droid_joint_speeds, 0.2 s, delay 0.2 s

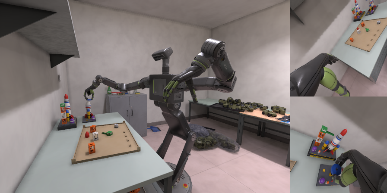R joints 55 63 -31 82 46 -84 38, 544 -530 243, 0 0 -100, 82 -58 0, 33, tips 15 22 124, 24 70 125, 6 70 125, -10 43 56, -22 42 51. L joints 104 80 -75 73 111 -90 -41, 442 500 365, 1 -1 -100, -76 65 -1, 96, tips 15 12 123, 21 -106 124, 4 -106 125, -13 -107 122, -28 -104 102. Torso joints 444. Base. Camera 873 838 459, -59 -79 -15, -80 60 0

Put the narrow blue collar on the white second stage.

[0.32, -0.05, 0.02, -0.75, -0.17, 0.12, -0.37, 0.81, 0.000, 0.000, 0.000, 0.000, 0.000, 0.000, 0.000, 0.000, 0.000, 0.000, 0.000, 0.000, 0.000, 0.000, 0.000, 0.00, 0.00, 0.00, 0.00, 0.00, 0.00, 0.00, 0.00, 0.000, 0.000, 0.000, 0.000, 0.000, 0.000, 0.000, 0.000, 0.000, 0.000, 0.000, 0.000, 0.000, 0.000, 0.000, 0.000, 0.000, 0.000, 0.00]
